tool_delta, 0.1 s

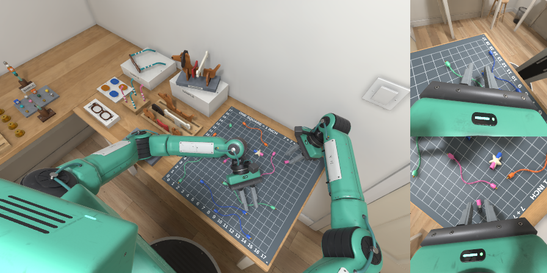R 316 791 421, -42 91 -6, -15 -1 99, 28. L 137 790 233, 23 56 -80, -96 0 -28, 26. Base. Camera 1637, -2 83 55, 100 3 0

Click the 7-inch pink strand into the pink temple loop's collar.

R499500504 L500500500
